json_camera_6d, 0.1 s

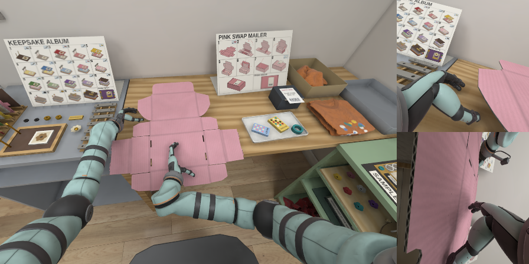R -51 109 638, 56 -10 82, -53 -81 26, 81, tips 12 -30 90, 18 108 91, 3 109 92. L -288 -81 757, 67 -9 73, 61 62 -49, 60, tips 13 -3 104, 18 -76 105, 4 -76 105. Base. Head -8 43. Camera 1350, 2 -63 -78
{"right": {"position": [-0.051, 0.109, 0.638], "rotation": [-0.635, 0.580, 0.509, -0.527, -0.808, 0.263], "gripper": 0.081, "thumb": [0.012, -0.030, 0.090], "index": [0.018, 0.108, 0.091], "middle": [0.003, 0.109, 0.092]}, "left": {"position": [-0.288, -0.081, 0.757], "rotation": [0.412, -0.780, -0.472, 0.615, 0.620, -0.488], "gripper": 0.060, "thumb": [0.013, -0.003, 0.104], "index": [0.018, -0.076, 0.105], "middle": [0.004, -0.076, 0.105]}, "base": [0.000, 0.000, 0.000], "head": [-0.140, 0.753]}

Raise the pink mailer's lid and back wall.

{"right": {"position": [-0.051, 0.109, 0.638], "rotation": [-0.636, 0.580, 0.510, -0.528, -0.808, 0.261], "gripper": 0.081, "thumb": [0.014, -0.030, 0.091], "index": [0.018, 0.109, 0.091], "middle": [0.003, 0.109, 0.092]}, "left": {"position": [-0.262, -0.083, 0.759], "rotation": [0.410, -0.780, -0.473, 0.615, 0.620, -0.488], "gripper": 0.061, "thumb": [0.012, -0.002, 0.104], "index": [0.018, -0.076, 0.105], "middle": [0.004, -0.076, 0.105]}, "base": [0.000, 0.000, 0.000], "head": [-0.140, 0.753]}
